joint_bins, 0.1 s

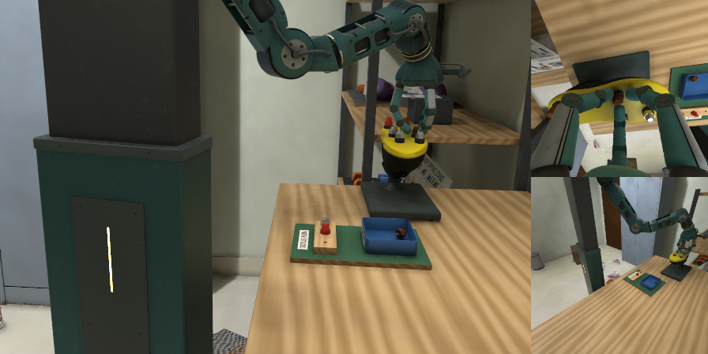R joints 52 29 84 17 -73 155, 425 -397 1007, 3 -3 -100, -89 46 -4, 22, tips 0 -20 152, 17 10 152, -17 10 152. Torso joints 814. Base. Camera -832 -432 1207, 93 28 -25, 29 -96 1

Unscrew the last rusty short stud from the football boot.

128 127 129 127 128 130 39 128 128 128 128 128 128 128 128 128 128 128 128 128
